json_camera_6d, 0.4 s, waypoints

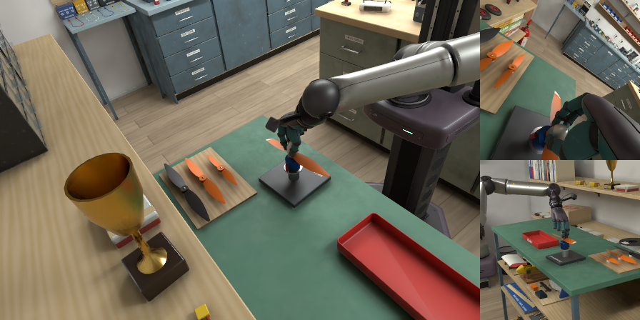R 139 -32 877, 16 73 67, -39 -57 72, 15, tips 24 32 123, 24 62 125, 4 62 124, -10 42 56, -22 41 51. Camera 711, -15 -73 -67
{"arm": {"position": [0.139, -0.032, 0.877], "rotation": [-0.908, 0.373, -0.192, -0.388, -0.575, 0.721], "gripper": 0.015, "thumb": [0.024, 0.032, 0.123], "index": [0.024, 0.062, 0.125], "middle": [0.004, 0.062, 0.124], "ring": [-0.010, 0.042, 0.056], "little": [-0.022, 0.041, 0.051]}}

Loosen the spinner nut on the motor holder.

{"arm": {"position": [0.139, -0.032, 0.876], "rotation": [-0.811, 0.480, -0.334, -0.563, -0.487, 0.667], "gripper": 0.001, "thumb": [0.010, 0.056, 0.113], "index": [0.022, 0.049, 0.120], "middle": [0.006, 0.051, 0.119], "ring": [-0.011, 0.044, 0.055], "little": [-0.021, 0.041, 0.051]}}
